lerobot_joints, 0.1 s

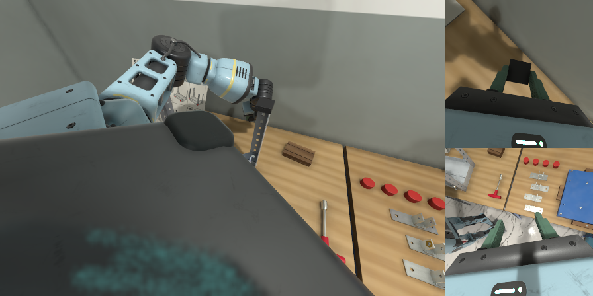R joints 129 79 -89 106 120 -80 149, 440 -353 383, 27 52 -81, 88 -47 -1, 64. L joints 112 58 -119 86 61 -65 -71, 559 510 98, 30 42 -86, 91 -41 11, 43. Torso joints 478. Base. Head 57 49. Camera 105 66 577, 36 55 -75, 84 -54 0
{"right_j1.pos": 128.9, "right_j2.pos": 79.2, "right_j3.pos": -88.5, "right_j4.pos": 105.9, "right_j5.pos": 120.2, "right_j6.pos": -80.5, "right_j7.pos": 149.1, "right_grip.pos": 58, "left_j1.pos": 111.7, "left_j2.pos": 58.2, "left_j3.pos": -119.1, "left_j4.pos": 86.2, "left_j5.pos": 60.6, "left_j6.pos": -64.7, "left_j7.pos": -71.5, "left_grip.pos": 39, "t1.pos": 478.2, "forward.pos": 0.0, "left.pos": 0.0, "turn_left.pos": 0.0, "pan.pos": 57.3, "tilt.pos": 48.7}

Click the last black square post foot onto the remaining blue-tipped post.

{"right_j1.pos": 128.9, "right_j2.pos": 79.2, "right_j3.pos": -88.5, "right_j4.pos": 105.9, "right_j5.pos": 120.2, "right_j6.pos": -80.5, "right_j7.pos": 149.1, "right_grip.pos": 58, "left_j1.pos": 113.5, "left_j2.pos": 59.9, "left_j3.pos": -117.0, "left_j4.pos": 89.7, "left_j5.pos": 61.9, "left_j6.pos": -57.2, "left_j7.pos": -84.8, "left_grip.pos": 30, "t1.pos": 478.6, "forward.pos": -0.1, "left.pos": -0.1, "turn_left.pos": 0.0, "pan.pos": 57.3, "tilt.pos": 48.7}
